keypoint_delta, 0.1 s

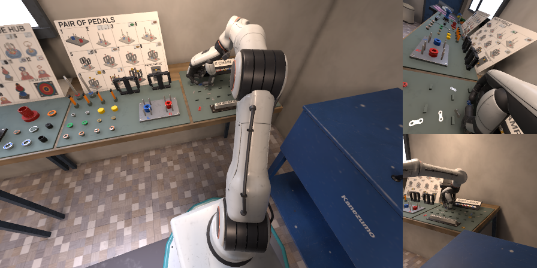R -10 512 726, -5 100 -4, -96 -3 28, 4, tips 25 48 154, 26 85 156, 9 62 105, -14 57 93, -30 55 84. Base. Camera 510, -1 78 62, 100 1 0

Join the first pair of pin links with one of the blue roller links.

R500499500496500501505501499t500502500i500495500m500500500r500500500l501500500 B500500500
